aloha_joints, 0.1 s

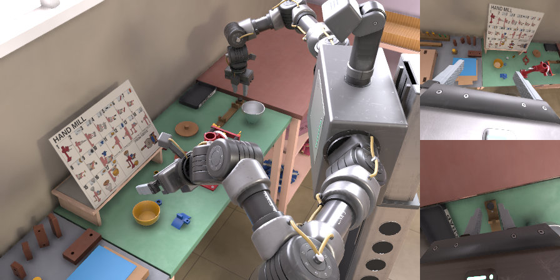R joints 71 78 -92 95 -77 -14 42, 358 -619 749, -8 -18 -98, -91 42 0, 37. L joints 122 67 -94 131 -59 1 -55, 511 272 1116, 60 -45 -66, -60 -80 0, 110. Torso joints 665. Base. Camera 318 1047 1908, 8 -75 -65, -99 -10 0
[2.135, 1.164, -1.633, 2.278, -1.026, 0.024, -0.967, 1.00, 1.238, 1.360, -1.612, 1.659, -1.348, -0.252, 0.737, 0.33, 0.665, 0.000, 0.000, 0.000]

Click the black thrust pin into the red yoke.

[2.147, 1.161, -1.628, 2.272, -1.035, 0.037, -0.962, 1.00, 1.307, 1.340, -1.760, 1.638, -1.264, -0.241, 0.737, 0.33, 0.660, 0.000, 0.000, 0.000]
